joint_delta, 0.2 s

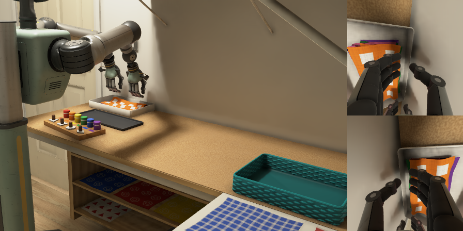R joints 105 1 -122 60 -59 7 -23, 739 -35 877, 39 -3 -92, -92 6 -39, 17, tips 0 -18 145, 23 17 147, 0 16 147, -23 16 147. L joints 103 17 -117 67 -58 4 -41, 752 137 878, 39 -3 -92, 92 -6 39, 19, tips 0 19 145, 23 -17 146, 0 -18 146, -23 -17 147. Torso joints 649. Base. Camera -974 -1295 1373, 82 50 -28, 53 -85 3

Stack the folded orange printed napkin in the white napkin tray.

R509499504497489513496501t500500500i500499500m500500500r500499500 L511501503505487507501500t500501500i500500500m500500500r500500500 B500500500
